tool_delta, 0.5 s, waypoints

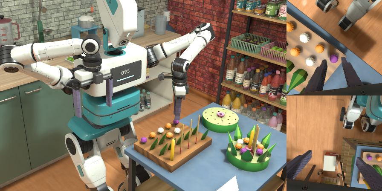R -170 645 1129, 0 100 0, 75 0 66, 128. L 186 823 1396, 1 100 1, -1 -1 100, 41. Base. Camera 1752, 1 46 89, 100 -3 0

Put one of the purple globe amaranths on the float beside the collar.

R500500500 L501499535501501500500 B500500500
